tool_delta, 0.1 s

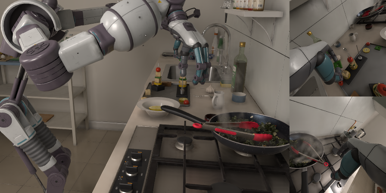R 148 210 846, -3 100 -2, 39 -1 -92, 76, tips 21 10 153, 30 106 155, 5 106 155. L 227 308 1591, -2 100 -8, -83 3 55, 14, tips 25 -33 134, 26 -80 136, 9 -56 79. Base. Camera 480, 0 32 95, 100 0 0

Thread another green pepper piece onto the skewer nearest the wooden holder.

R500501501500500500501t500500500i500501500m500499500 L496500500500500498486t500494498i501506497m500500500 B500500500
